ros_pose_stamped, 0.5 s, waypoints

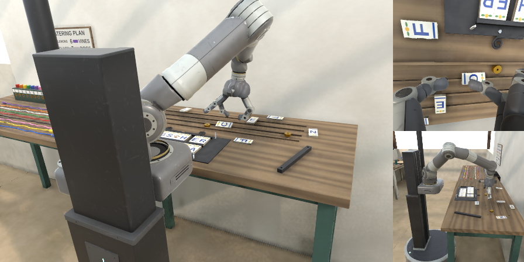R 626 -36 922, -1 13 -99, 1 99 13, 40, tips 0 -33 158, 30 123 159, 0 31 160, -30 125 157. Base. Camera -538 -505 1382, 80 46 -38, 47 -88 -6
pose: {position: {x: 0.6255, y: -0.0356, z: 0.9218}, orientation: {x: -0.007, y: -0.998, z: -0.067, w: 0.005}}
gripper: {position: 0.0405}
thumb: {thumb_x: 0.0000, thumb_y: -0.0331, thumb_z: 0.1578}
index: {index_x: 0.0303, index_y: 0.1229, index_z: 0.1587}
middle: {middle_x: 0.0000, middle_y: 0.0307, middle_z: 0.1604}
ring: {ring_x: -0.0303, ring_y: 0.1248, ring_z: 0.1568}
base: {forward: 0.0000, left: 0.0000, turn_left: 0.000}

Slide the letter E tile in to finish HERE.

pose: {position: {x: 0.7335, y: -0.0813, z: 0.9032}, orientation: {x: -0.010, y: -0.999, z: -0.035, w: -0.002}}
gripper: {position: 0.0403}
thumb: {thumb_x: 0.0000, thumb_y: -0.0335, thumb_z: 0.1578}
index: {index_x: 0.0303, index_y: 0.1257, index_z: 0.1560}
middle: {middle_x: 0.0000, middle_y: 0.0308, middle_z: 0.1603}
ring: {ring_x: -0.0303, ring_y: 0.1243, ring_z: 0.1574}
base: {forward: 0.0001, left: 0.0000, turn_left: 0.000}
